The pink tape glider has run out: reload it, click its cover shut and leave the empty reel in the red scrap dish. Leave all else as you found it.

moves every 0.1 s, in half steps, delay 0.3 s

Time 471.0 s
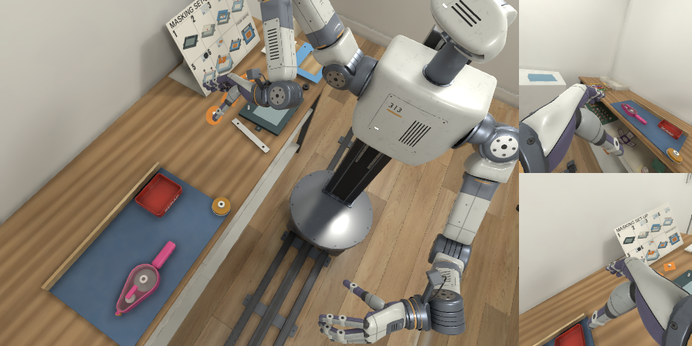C561 R483674401422559480475500597096t515488623i521606624m504606625r487607622l472604602e521600449 L559685271426550545565533569096t515512623i521394624m504394625r487393622l472396602e660721308

hold
Lm500502500
Li498500500m500519499r500511501l500502501
Li496500500m500544485r500542494l502524507
Li495500500m502555462r502563467l506554496
Lm502541456r503551448l507561468
Li498500500m502517469l505539455
Lm501504487l501511465
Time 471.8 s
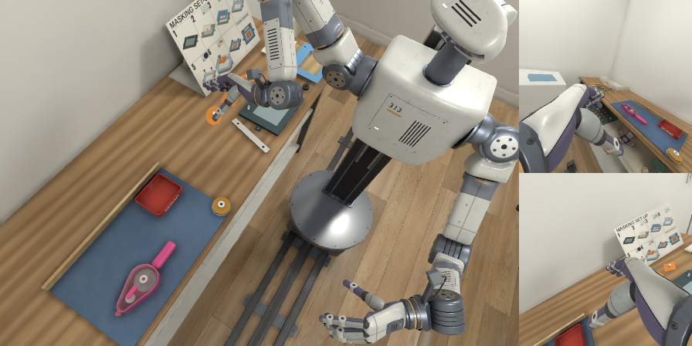C561 R483674401422559480475500597096t515488623i521606624m504606625r487607622l472604602e521600449 L559685271426550545565533569080t515512623i517394624m504439609r488437613l474423609e660721308

Lm500501494l500499484
Lm500500496r500499495
Rm500498500 Lm500500497l501499497
Ri498500500m500481499r500489501l500498501
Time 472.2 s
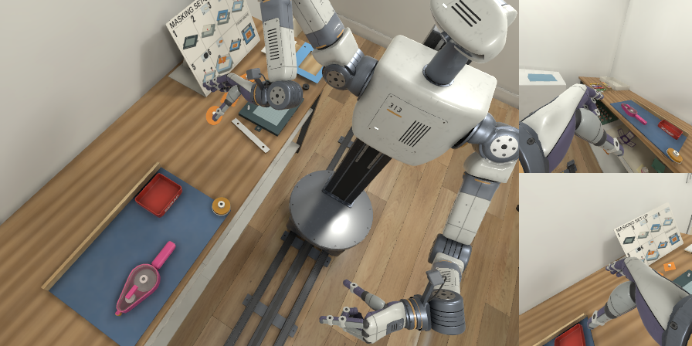C561 R483674401422559480475500597096t515488623i521606624m504606625r487607622l472604602e521600449 L559685271426550545565533569072t515512623i516395624m506456578r490461571l478462563e660721308

Ri496500500m500456485r500458494l502476507 Ll500500499
Ri495500500m502445462r502437467l506446496
Rm502459456r503449447l507439468
Ri498500500m502482469r502477457l505461455
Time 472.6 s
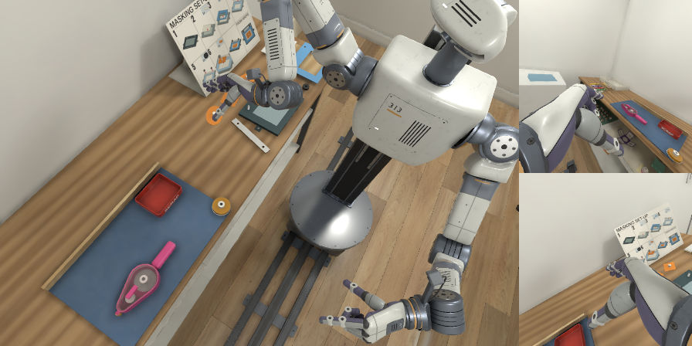C561 R483674401422559480475500597092t515488623i519606624m504584623r487590622l472598605e521600449 L559685271426550545565533569072t515512623i515395624m506456575r490460566l479461560e660721308

Rl501489465
Rm500499494r500500496l500501484
Rm500500495r500500498
R500494500r500501496l501501497 L500494500
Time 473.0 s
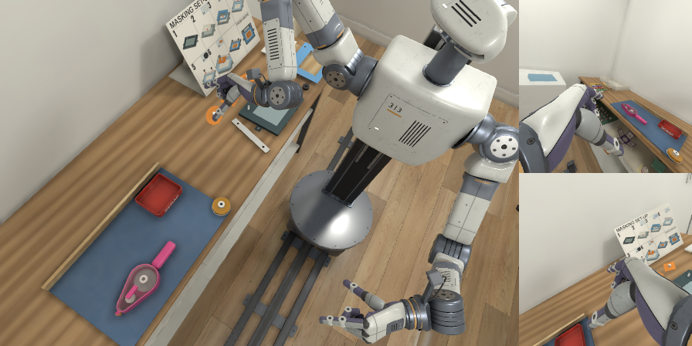C561 R483674401422559480475500597072t515488623i516605624m506543579r490539571l479538566e521600449 L559685271426550545565533569072t515512623i515395624m506456575r490460566l478461560e660721308

R500482500r500500498e500482500 L500482500e500482500
R500464500r500500498e500464500 L500464500e500464500
R500450500r500500498e502452502 L500450500e500452498
R500448500e505454505 L500448500e499452496
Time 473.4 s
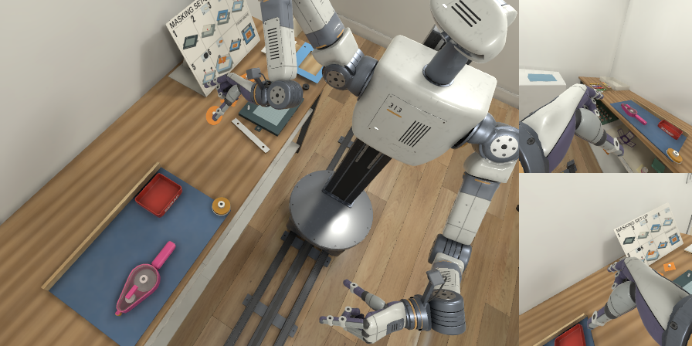C561 R483673401422559480475500597072t515488623i515605624m506543574r490540568l479539560e521599450 L559684271426550545565533569072t515512623i515395624m506456575r490460566l478461560e660720308

R500454500e504456503 L500454500e498456498
R500458500e500458500 L500458500e500458500
R500464500e496460497 L500462500e501460504
R500476500e491466492 L500474500e503468507
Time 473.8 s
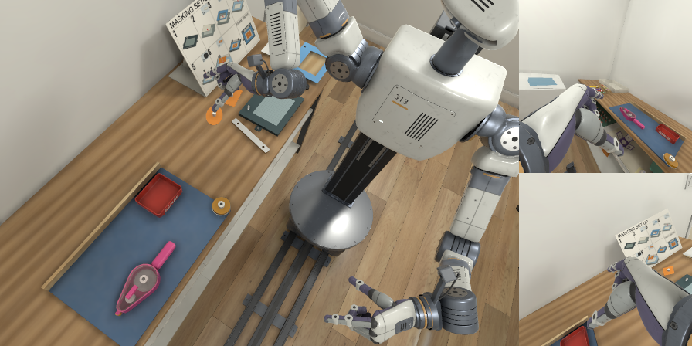C561 R483662401422559480475500597072t515488623i515605624m506543574r490540566l479539560e522589450 L559673271426550545565533569072t515512623i515395624m506456575r490460566l478461560e660710307

hold
hold
hold
hold
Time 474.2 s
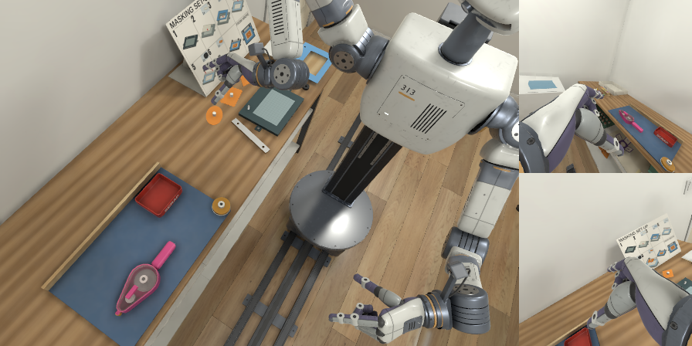C561 R483657402422559480475500597072t515488623i515605624m506543574r490540566l479539560e520582449 L559668271426550545565533569072t515512623i515395624m506456575r490460566l478461560e660703308

hold
B501500499
B503500495
B507500488
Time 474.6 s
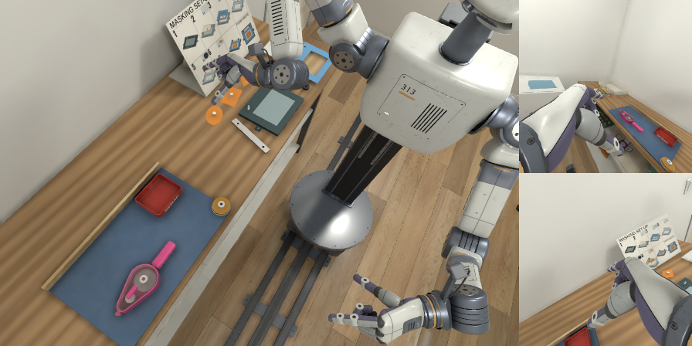C561 R483657401422559480475500597072t515488623i515605624m506543574r490540566l479539560e521583449 L559668271426550545565533569072t515512623i515395624m506456575r490460566l478461560e660704308

B512500480
B517500473
B521501467
B525502461
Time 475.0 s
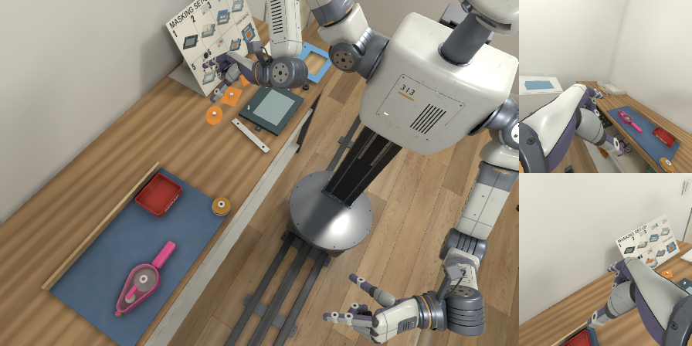C561 R482657404421559482478500598072t515488623i515605624m506543574r490540566l479539560e520583451 L554668272428550547567533567072t515512623i515395624m506456575r490460566l478461560e655704305

B530503454
B535504448
B539506442
B543508438
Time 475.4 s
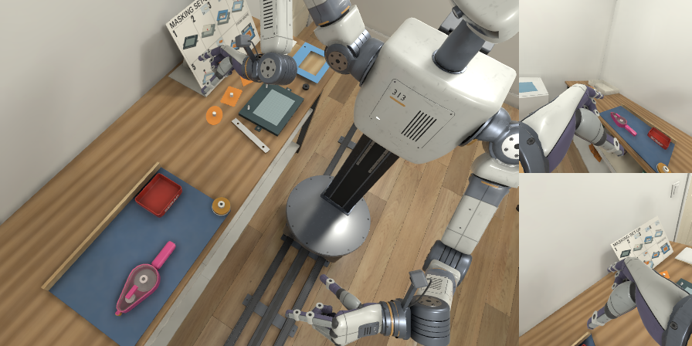C561 R477657412420559491489500599072t515488623i515605624m506543574r490540566l479539560e521583454 L533668273434550555574533559072t515512623i515395624m506456575r490460566l478461560e638704294

B548511432
B552515429
B555519424
B557523422
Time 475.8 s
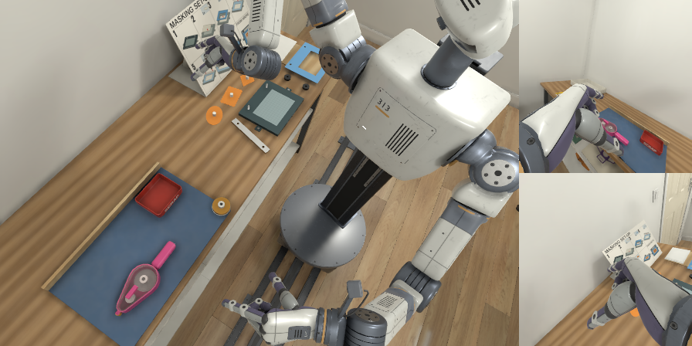C561 R472657424420559506507500600072t515488623i515605624m506543574r490540566l479539560e523583457 L502668276445550566583533544072t515512623i515395624m506456575r490460566l478461560e609704278

B559528418
B559533416
B559537414
B557541414
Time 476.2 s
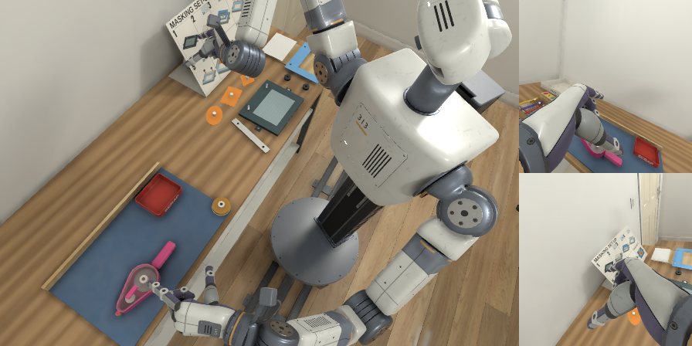C561 R471657434423559524530500596072t515488623i515605624m506543574r490540566l479539560e528583455 L467668283461550577591533524072t515512623i515395624m506456575r490460566l478461560e572704261

B556546413
B553549413
B548551414
B543552415
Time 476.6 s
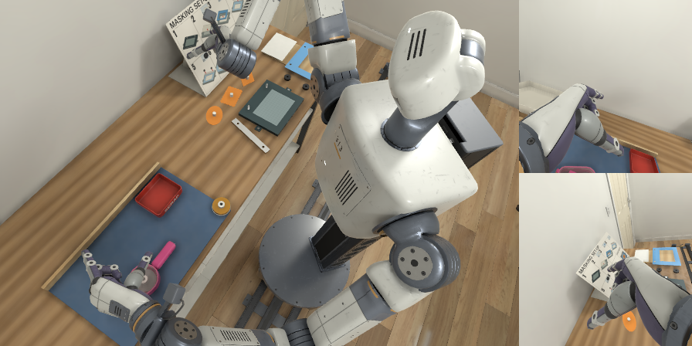C561 R478657439431559542553500585072t515488623i515606624m506543574r490540566l479539560e538583445 L436668295482550585594533500072t515512623i515395624m506456575r490460566l478461560e531704246

B538553418
B534554419
B529553421
B524551425
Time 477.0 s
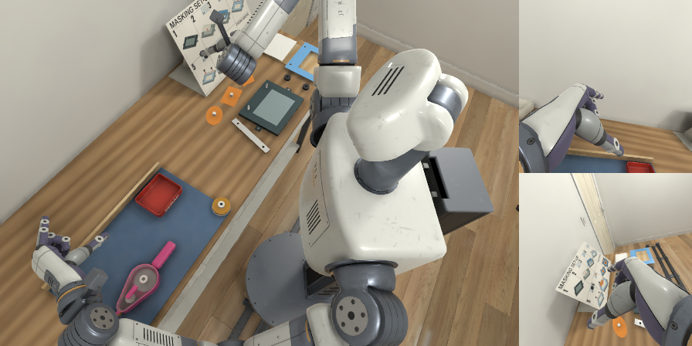C561 R491657439444559558572500569072t515488623i515606624m506543574r490540566l479539560e551583429 L414668309504550586591533477072t515512623i515395624m506456575r490460566l478461560e495704238

B519547430
B516544434
B512541438
B508537444
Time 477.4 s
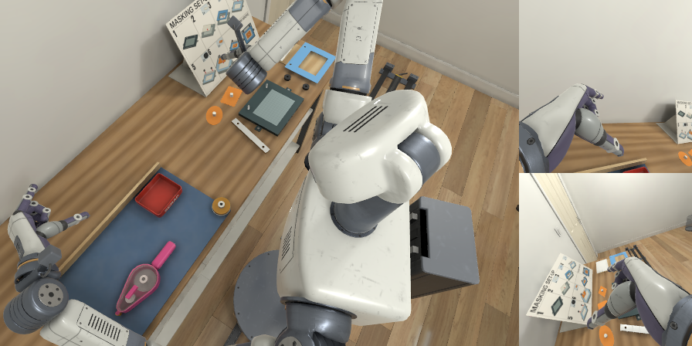C561 R508657432458559569586500552072t515488623i515606624m506543574r490540566l479539560e565583411 L405668323523550583584533457072t515512623i515395624m506456575r490460566l478461560e468704237

B506532450
B504527456
B503524461
B502519468
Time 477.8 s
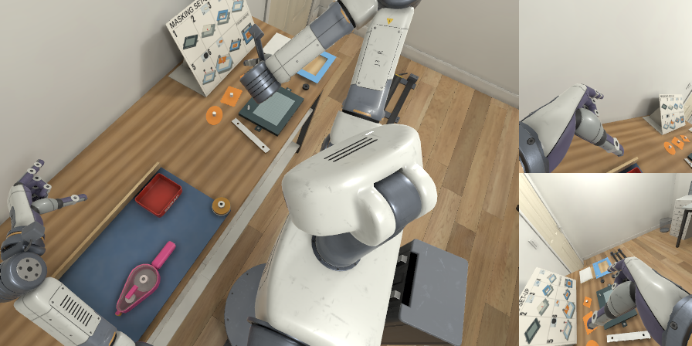C561 R524657425471559575593500536072t515488623i515606624m506543574r490540566l479539560e576583394 L404668334536550578576533444072t515512623i515395624m506456575r490460566l478461560e452704239

B501515475
B500510482
B500506489
hold
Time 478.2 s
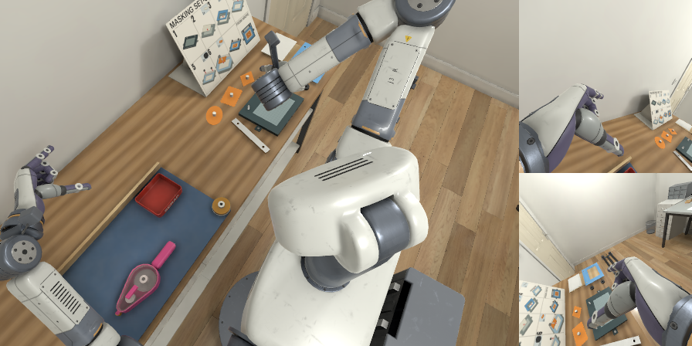C561 R534657420478559578596500527072t515488623i515606624m506543574r490540566l479539560e583583384 L406668342544550574570533437072t515512623i515395624m506456575r490460566l478461560e444704242

hold
hold
hold
hold
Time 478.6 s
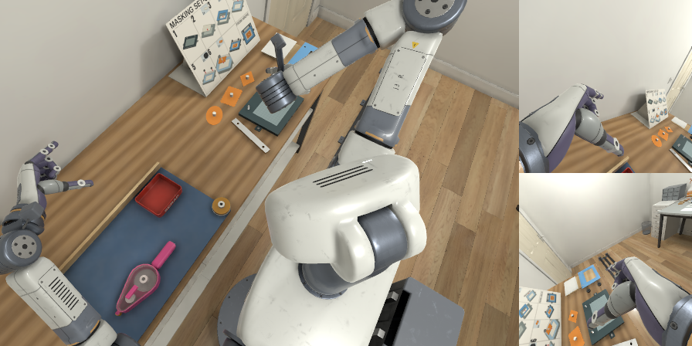C561 R536657419480559578597500525072t515488623i515606624m506543574r490540566l479539560e584583382 L406668343545550574569533435072t515512623i515395624m506456575r490460566l478461560e443704242

R498520489490504508500t500505501i500496501 L504506493498500500500t500494502i500506502
R496544481478510518500 L506512489498498500500t500488501i500511501
R495570473464514527500t500506501i500494501 L507514487496498499500i500512501
R493586464454518535500t500507501i500492501 L507514485496498499500t500489500i500511500
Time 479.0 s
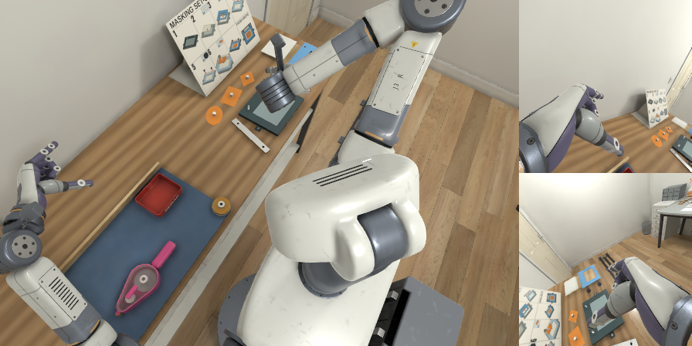C561 R536658418479561577597503524070t515489623i515604624m506543574r490540566l479539560e585583382 L407668343545551573569533435070t515511623i515396624m506456575r490460566l478461560e443704242

R486592456449520541500t500506500 L510518482496498499500t500489500i500512500
R481588451446522542500t500505500i500495500 L512520480496498499500t500488500i500512500
R473580443446524542500t500504500i500496500 L511524476494496499500t500488500i500511500
R466570438449526541500t500505500i500496500 L511526474492496498500t500489500i500512500
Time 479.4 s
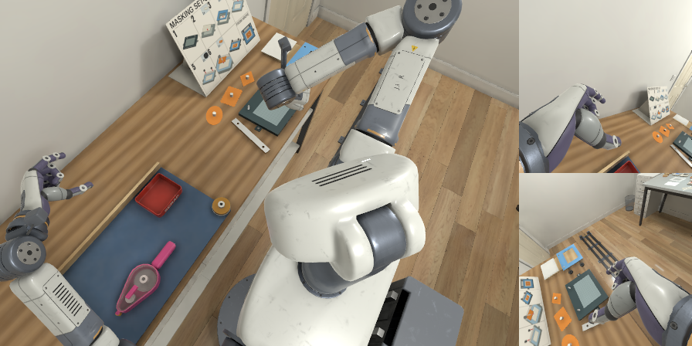C561 R534676410472576559595531507057t515498625i516595626m506543574r490540566l479539560e592596390 L408672339544552573570531435047t515496625i516412626m506456575r490460566l478461560e444706238

R456560434449528541500t500505500i500495500 L514528472492496498500t500490500i500512500
R450552435449528541500t500504500 L514528472494498499500t500491500i500511500
R446540434449530539500t500504500i500496500 L514530470494498499500t500491500i500506500
R442530435449530539500t499504500i499496500 L514528470492496498500t500500499i500503499
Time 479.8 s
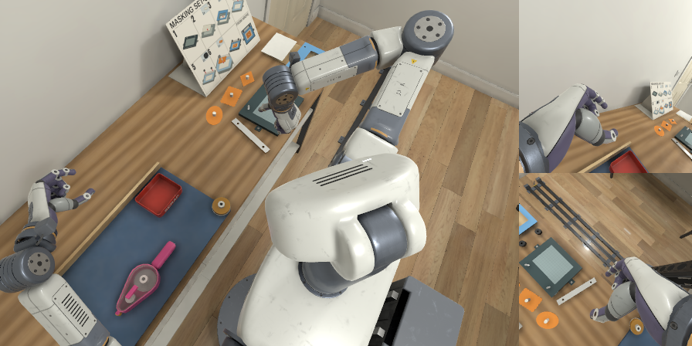C561 R527691397456583536580554473049t515503624i516590626m506543574r490540566l479539560e601614395 L411677334543555572572527436025t515482625i516427626m506456575r490460566l478461560e447709232

R437520438450532537500t499504500i499496500 L514528470492496498500t500495499i500508498m500500498r500500498l500500499
R433512439448534536500t500504500i500496500 L515528468494496499500t500499500i500501500m500500499r500500499l501500500
R432504443448534534500t500504500i500496500 L514528470494498499500t500494499i500504499m500500499l501500499
R431498449448534532500i500495500 L514530470492498498500t501491498i501507498m500500497r500500497l501500497
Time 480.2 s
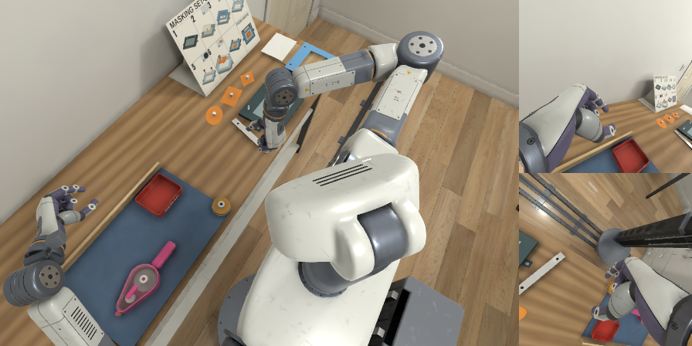C561 R514698382440578518554556437042t515508624i515585626m506543574r490540566l479539560e604626397 L414683328541558570574523437015t515476624i516435625m506456574r490460566l478461560e451711226

R430490455447536530500t500504500i500495500 L514528470492496498500t500499500i499500500m500500501r500500501l500500501
R428486461447536528500i500495500 L514528470492496498500t500497500i500502500m500500501r499500500l499500500
R429482467446538526500t500504500i500495500 L514528470494496499500t499504502i499493502m500500502r500500502l500500502
R428480471444538523500t500504500i500495500 L515528468494496499500m500500501r500500501
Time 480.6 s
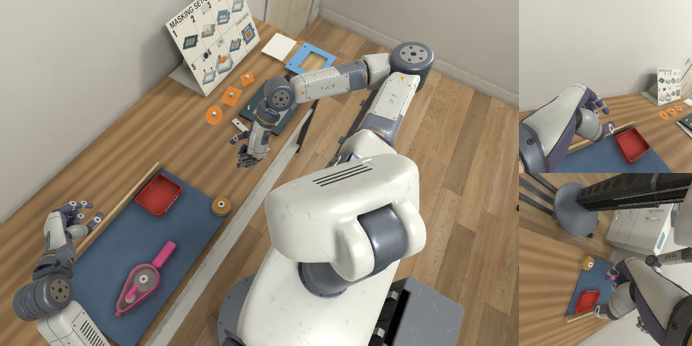C561 R499697371426567507523535409035t515512624i515579626m506543574r490540566l479539560e604635399 L417689321540561568576519438005t516469623i516441624m506457572r490460564l479461558e455713219

R431478478445538519500t500504500i500494500 L515528468492496498500
R432478482443538517500t500504500i500494500 L517528469492498498500
R433478488442538513500t500504500i500494500 L516528471494498499500
R435482491443538509500t500505500i500494500 L514528470494496499500
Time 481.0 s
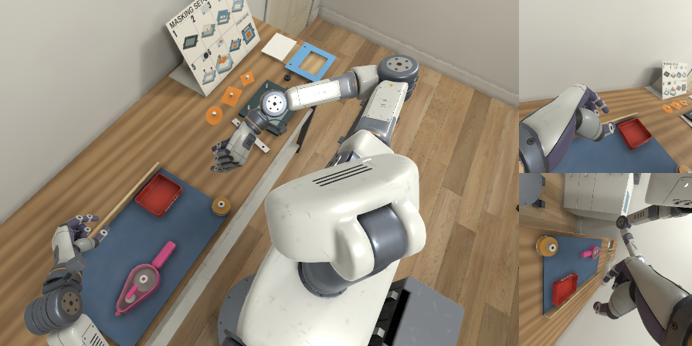C561 R483692364418557504493497400027t515517624i515573626m506543574r490540566l479539560e601647401 L420695315539564566578516439012t515472625i515435625m506457574r490460566l479461560e460715212

R436486493442538506500t500505500i500494500 L513528468492496498500
R438492495440536504500t500505500i500494500 L515528468492496498500e528504473
R440500494439534498500t500505500i500494500 L515528468494498499500
R440506492438534493500t500505500i500493500 L514528470494498499500
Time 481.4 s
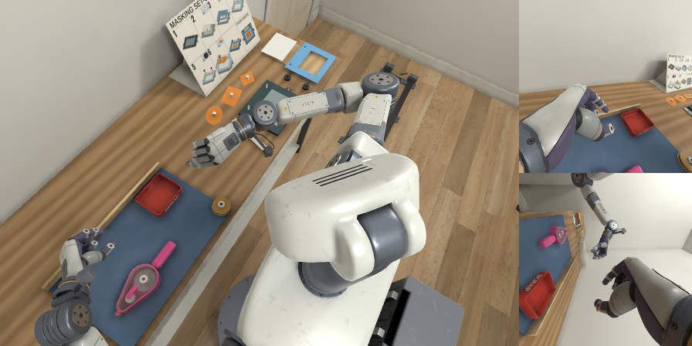C561 R469688363415553505468456416018t515522625i515566626m506543574r490540566l479539560e595663401 L423701308538567564580512441012t515473625i515434625m506457574r490460566l479461560e465715205

R443514488439534490500t500505500i500493500 L515528468492496498500
R446524485440532486500t500505500i501493500 L513528468492496498500
R448532475440528482500t500505500i501493500 L513528468492496498500
R450538465442526476500t500506500i501494499 L515528468494496499500
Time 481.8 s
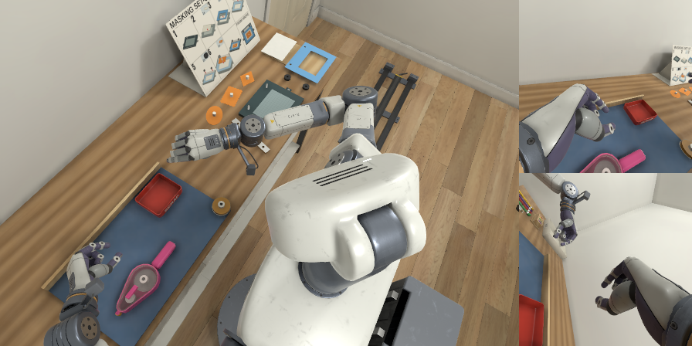C561 R457690361418558500449428453008t515528625i516558626m506543574r490540566l479539560e585674401 L426707301537570561581508442012t515473625i515434625m506457574r490460566l479461560e472716199

R455546452442522472500t500506500 L515526468494496499500
R459552441441520468500t500506500 L513528468492498498500
R464558425444516462500t500506500 L512528472494498499500
R473556413452510457500t500506500e411528484 L513528474494498499500
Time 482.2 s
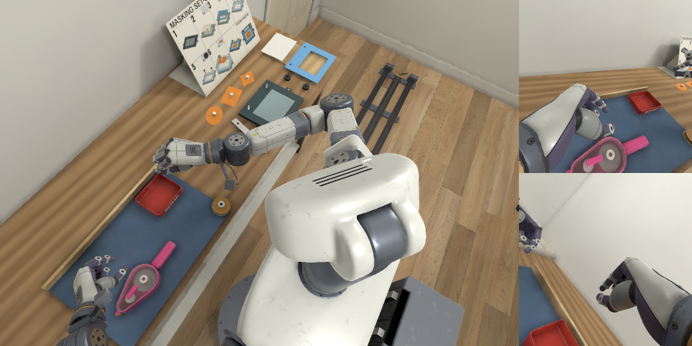C561 R447698353428568487431427496000t515534625i517549625m506543574r490540566l479539560e571682400 L429713295536572559583505444012t515473625i515434625m506457574r490460566l479461560e478715192

R483556405458506455500t500506499 L515528477494498499500
R493550403462504456500t500504499i500499500 L513526476496498499500
R504544399468500455500l500500499 L510526480496498499500
R511540398474496456500t501504498i501496499m500500499r500500499 L509524486
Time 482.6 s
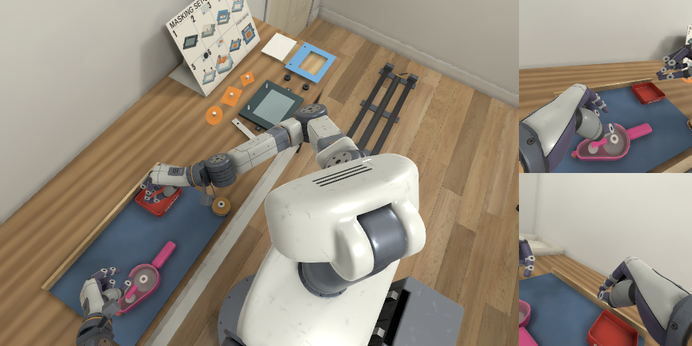C561 R442710335448578466415455526000t515538625i517550625m506543574r490540566l479539560e554690396 L432719289535575556584502445012t515473625i515434625m506457574r490460566l479461560e483713187

R511544404480494459500t501505498i501495498m500500497r500500497l500500498e431516468 L506522493498498500500
R511550415483496464500l500500497e444516466 L502520498
R508552449490498478500t500504499i500497499m500500497r500500497 L500520500
R506548481496498491500t501504499i500499500m500500499r500501499 L500518500
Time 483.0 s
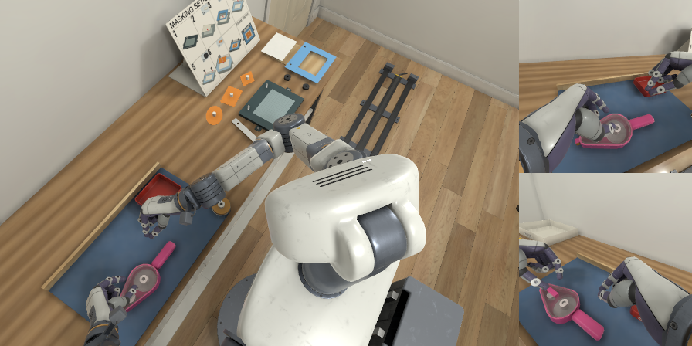C561 R444720313474582449405489530000t515539625i517550625m506543573r490540565l479540559e539695389 L433724286535576555584500446012t515473625i515434625m506457574r490460566l479461560e488713185

R502530498i500501500r500501500l501500500
Ri500499500m500500501r500501501l501500501 L500504500
R500500500t501505498i501497499m501500500r500501500l501500500
Rm500500499r500500499l500500499
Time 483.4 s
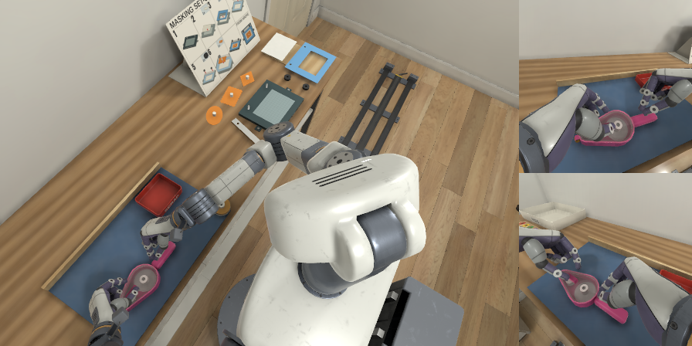C561 R446729307484582445404500529000t515538625i517550625m506543570r490540563l479540556e536698385 L434728286535576555585500447012t515473625i515434625m506457574r490460566l479461560e489713185

R500502500m500500498r500500498
R501514496t500504499l500500499 L503508496
R502528490 L504518493
R504532491r500501499l500500499 L504522493
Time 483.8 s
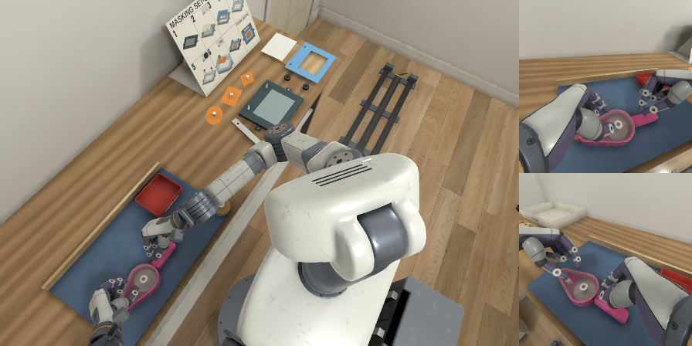C561 R446729306484582445404500529000t515539624i518551625m506543570r490541562l479540556e537698385 L433728286535576555585500447012t515473625i515434625m506457574r490460566l479461560e489713185

R501530496 L501520494
R500530498 L501520496
R500530500 L500518498e511506504
R500528500m500501499 L500518500
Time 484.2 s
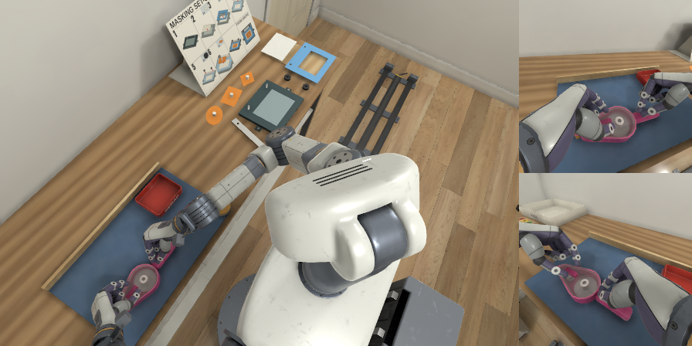C561 R447735305484582445404500529000t515539624i518551625m506543569r490541561l478540555e538701383 L434732284535576555585500447012t515473625i515434625m506457574r490460566l479461560e491712184

R502534502502502500500t500508497i501492497 L500516500
R502534500502502498500t499511496i502487495m500501498r500500498l500501499
R502532500m500500497r500500497l501501498
Rm500500497 L496504501
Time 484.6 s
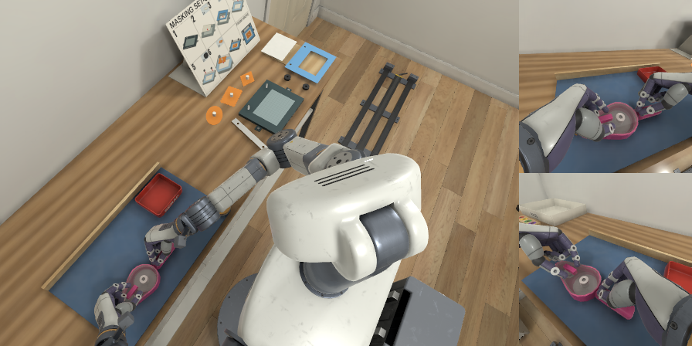C561 R446738305482581444404498529000t519540624i518551625m506544568r490541561l478540555e539703382 L434735284535576555585500447012t515473625i515434625m506457574r490460566l479461560e493713184

Rt496511496m500500497r500501498l500501498 Lt500500499
Ri499487494r499501498 Lt500493499i500505500
Rt496511496i499486494m500501498l500501498 Lt500493500
Rr500501499 Lt499495500i500506500
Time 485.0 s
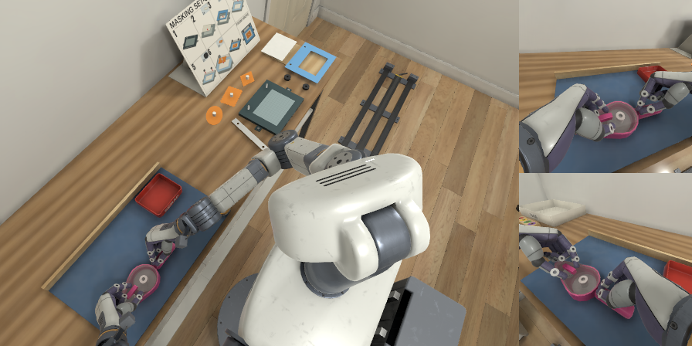C561 R447738305482581444404498529000t520541623i520551626m506544565r490542558l479541553e540703382 L435735284535576555585500447012t515473625i515434625m506457574r490460566l479461560e493713184

Rt498512496i502487495r500501499 Lt499496500i500506500
Lt499495500i500502500
hold
Lt499495500
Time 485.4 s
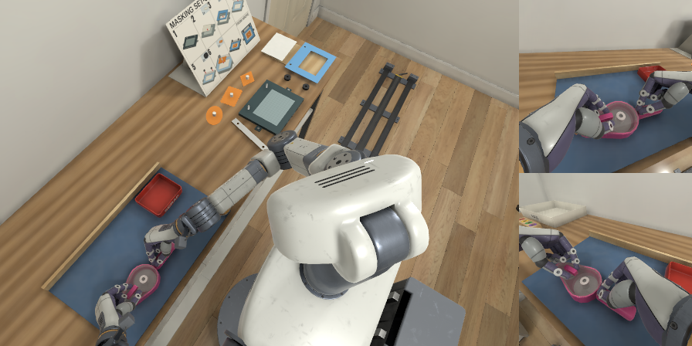C561 R446738304481581444404498529000t518541624i517550625m506545563r490543556l478542551e539703382 L434735284535576556585500447004t516467625i515439626m506457574r490460566l479461560e493713184

Lt499494499
Lt499493499
Lt500493498i502509498
Lt501481493i504522492m500500498r500500498l500500498
Lt503470485i506532484m500500497r500500497
Lt503470485i506532484m500500497l501500497
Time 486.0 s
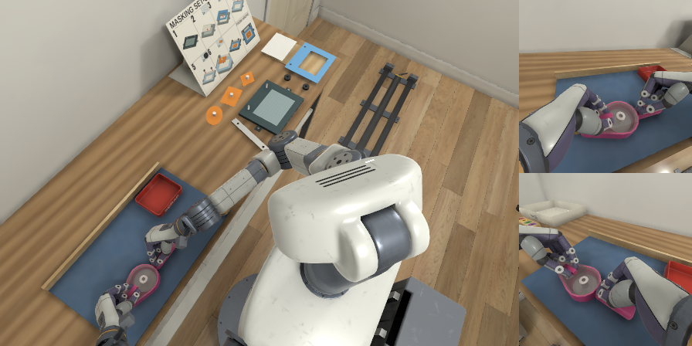C561 R446738305481581444404498529000t520541624i519550625m506545563r490543556l478542551e540703382 L434735284535576555585500447000t516462625i516439626m506457574r490460566l479461560e493713184

L498498502t503467483i506534482m500500497r500500497
L498494502t502474488i505527488m500500497r500500497l501499497
Lt501482493i503519493m500500497r500500497
L496492501t502481492i503520492m500500497r500500497l500500498
L496492499t503478491i504524490m500500497r500500497l500500498
L496490501t504475489i505527488m500500497l500500498
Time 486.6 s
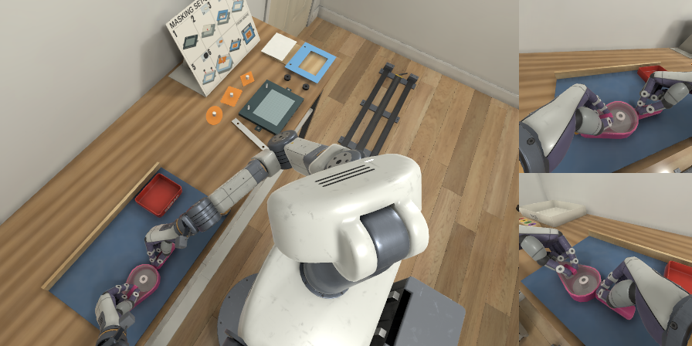C561 R446738305481581444404498529000t520541624i519550625m506545563r490543556l478542551e540703382 L434735284535576555585500447000t515461624i516440626m507456569r490460561l479460555e493713184

Lt505472487i506530486m500500497r500499498l500499498
L498498500t503468484i503532483m500500497
L498500500t503475489i503525489r500499498l500499498
L498498500t503483494i503517494m500499498
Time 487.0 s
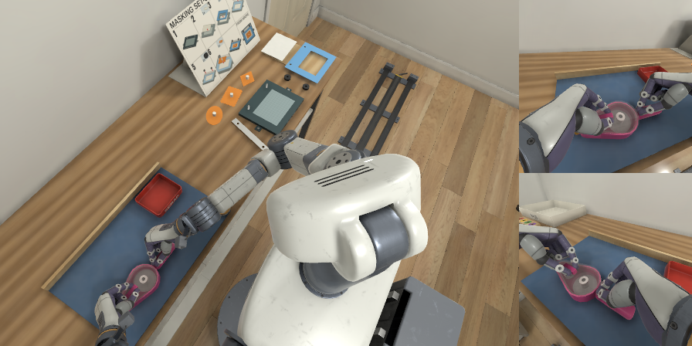C561 R446738305481581444404498529000t520541624i519550625m506545563r490543556l478542551e540703382 L434734284534576556585500447000t516461625i518441626m507456566r490460558l479460553e493713184

L496498499t503484494r499499499l500499499
L496498499r499498500
L496496501
L498494502
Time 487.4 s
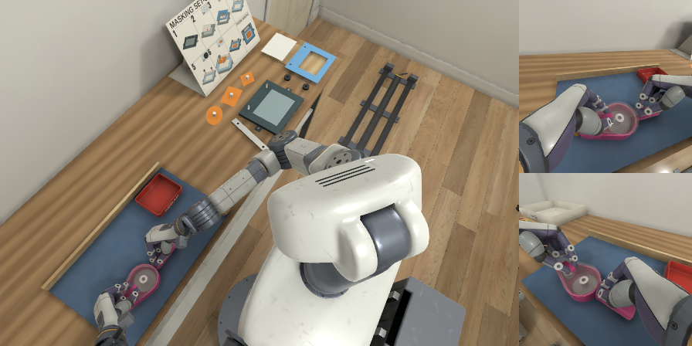C561 R446738305481581444404498529000t520541624i519550625m506545563r490543556l478542551e540703382 L435733284535576555585500447000t515462625i516440626m507455563r491459556l478459551e493713184

L496496501
hold
hold
hold
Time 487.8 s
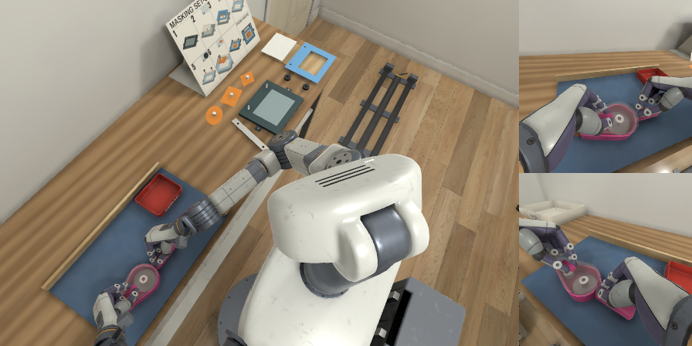C561 R446738305481581444404498529000t520541624i519550625m506545563r490543556l478542551e540703382 L435732284535576555585500447000t515462625i516440626m507455562r490457556l478458551e492713184

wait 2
L496502501
hold
L496504501
hold
L496502501
R502528500 L494500499t503485494i502515494r500499499
R502518500t496505498i499494497m500499502r500499502l500499501e496498501 L484492487t504488496i502513496
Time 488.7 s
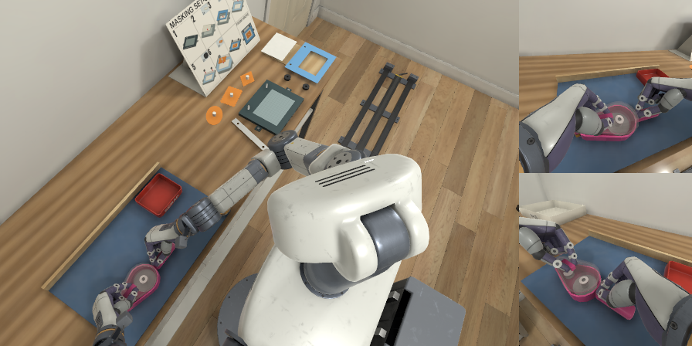C561 R446738305481581444404498529000t520541624i519550625m506545563r490543556l478542551e540703382 L434732284535576555585500447000t515462625i516440626m507455562r490457556l478458551e492713184

R502506502t496493500i498508500m500498507r500500504l501498505 L470486478t503489496i501511496
R501490504t496484500i497518500m500500508r500498507l500499505 L445488491502500498500t502490497i501510497
R503476505503500496500t497484501i498519500m500499509l501498507 L423492509505500497500t501491497i501509497
R492464488507496497500t498488501i498515500m500500502r500499503 L414496521m500500501
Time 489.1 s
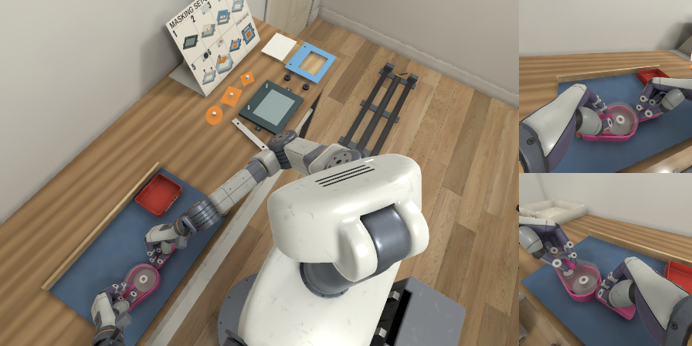C561 R446738305482581445404498529000t519541624i518551625m506545564r490542557l478541551e539702382 L432730282535576555585500447000t517462625i516440626m507455562r490457556l478458551e490712182

R480468469515494497500i499505500m500500502r500500502 L418498524502500498500t501492497i501508497r500501501l500500501
R469480451519490496500t500499500m500500502r500500502l500500501 L433500519i501509497
R465494444522490494500i500499500m500500502e416488460 L453500511502498498500t501490497i502510497
R470502455517492495500r500500502 L478500506t501489497i502511497
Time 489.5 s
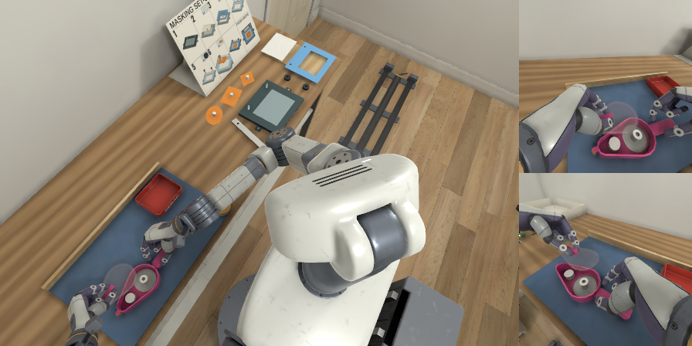C561 R446733304484584448404500528017t515525624i515570625m506544572r490541563l479539559e533700382 L417729284536574557584500447000t517462625i515440626m507455563r490457556l478458551e476712188

R482502470513494497500r500499501 Lt500492498i501507498
R493500486 L502500500500500502500t500493498m500500501
Lm500501502r500500501l501501501
R500502500502500500500
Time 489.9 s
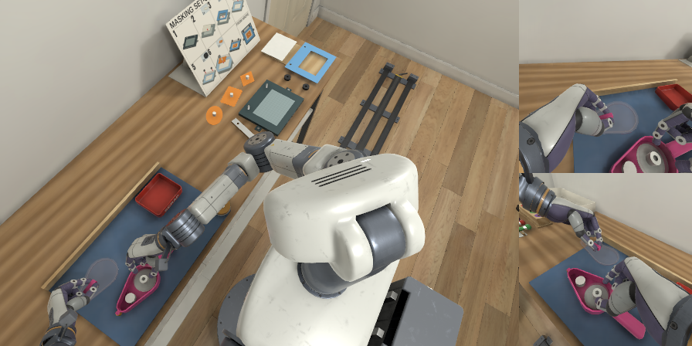C561 R439732294490590458402500522018t515524624i515570625m506544574r490541566l479539559e519699374 L408729286537573558585500447000t517462625i516440626m507455563r490458557l478458552e471712191

hold
R500502500500500500500
hold
hold
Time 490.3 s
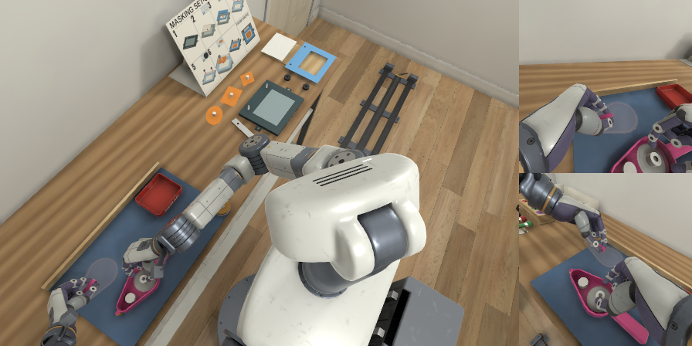C561 R439732293491591461402499521018t515524624i515570625m506544574r490540566l479539559e518698373 L409729287536573558585500447000t516462625i515440626m507456565r490458558l478459552e472712191

L502500500
R500502500 L504500499
hold
hold
hold
